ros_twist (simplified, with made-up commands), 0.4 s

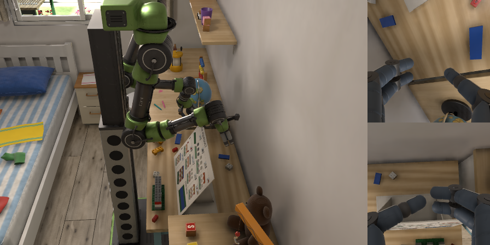R 392 -182 364, 40 -4 -92, 3 -100 5, 6, tips 0 -12 129, 12 11 130, -12 11 131. L 275 238 185, 35 -5 -93, -81 49 -33, 45, tips 0 32 146, 12 -30 146, -12 -30 146. Base. Camera 74 -1263 1305, 8 79 -61, 100 -9 2

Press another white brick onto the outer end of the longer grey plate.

right_twist: {linear: {x: 0.002, y: 0.000, z: -0.001}, angular: {x: 0.00, y: 0.00, z: 0.00}}
right_gripper: {position: 0.006}
right_thumb: {thumb_x: 0.000, thumb_y: 0.000, thumb_z: 0.000}
right_index: {index_x: 0.000, index_y: 0.000, index_z: 0.000}
right_middle: {middle_x: 0.000, middle_y: 0.000, middle_z: 0.000}
left_twist: {linear: {x: 0.091, y: -0.015, z: -0.081}, angular: {x: -0.02, y: 0.19, z: 1.13}}
left_gripper: {position: 0.044}
left_thumb: {thumb_x: 0.000, thumb_y: 0.000, thumb_z: 0.000}
left_index: {index_x: 0.000, index_y: 0.000, index_z: 0.000}
left_middle: {middle_x: 0.000, middle_y: 0.000, middle_z: 0.000}
cmd_vel: {linear: {x: 0.000, y: 0.000}, angular: {z: 0.000}}
